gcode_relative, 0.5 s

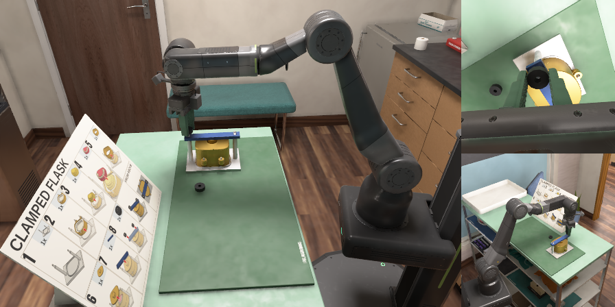R 659 11 132, 1 0 -100, -17 -98 0, 28. Base. Camera 353 864 652, 17 -81 -56, -98 -19 -2

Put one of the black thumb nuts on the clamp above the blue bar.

G91 G1 X-0.1 Y-0.4 Z-2.9 A0.0 B0.3 C-6.4 S0.4
